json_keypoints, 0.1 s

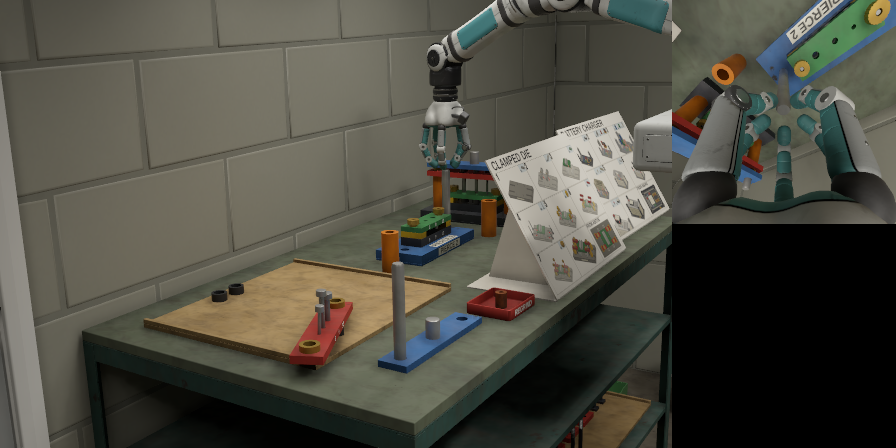R 745 -224 195, 1 -1 -100, 100 0 1, 34, tips 0 -25 147, 24 -8 147, 15 21 147, -15 21 147, -24 -8 147. Base. Camera -247 1588 544, 58 -78 -23, -81 -58 -4
{"arm": {"points": [743.8, -222.8, 314.9, 718.1, -223.6, 194.6, 772.2, -223.8, 195.2], "thumb": [0.0, -24.8, 146.8], "index": [23.9, -7.6, 146.5], "middle": [14.5, 20.6, 146.9], "ring": [-14.6, 20.6, 146.9], "little": [-23.8, -7.5, 146.8]}, "base": [0.0, 0.0, 0.000]}

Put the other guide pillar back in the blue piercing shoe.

{"arm": {"points": [737.6, -209.0, 341.9, 711.6, -209.8, 221.6, 765.9, -209.9, 222.2], "thumb": [0.0, -25.4, 146.8], "index": [25.0, -7.9, 146.6], "middle": [14.5, 20.4, 146.9], "ring": [-15.2, 20.1, 147.1], "little": [-24.1, -7.9, 147.0]}}
